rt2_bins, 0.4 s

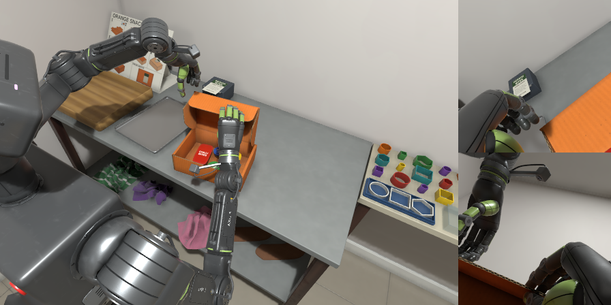R 551 -79 1071, 86 51 -3, 4 1 100, 0, tips 17 45 121, 21 58 125, 3 59 125, -12 60 123, -28 59 109. L 555 60 1114, 1 -3 -100, -100 -6 -1, 58, tips 15 -11 124, 21 -83 125, 4 -84 125, -12 -84 122, -27 -87 109. Base. Camera -41 -400 1564, 64 32 -70, 49 -87 6

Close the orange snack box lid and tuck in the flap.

0 131 129 120 131 114 127 255 129 130 126 128 129 129 128 128 128 128 129 128 128 128 128 141 90 115 132 128 129 95 128 128 128 128 128 128 128 128 128 128 128 128 128 128 128 128 128 128
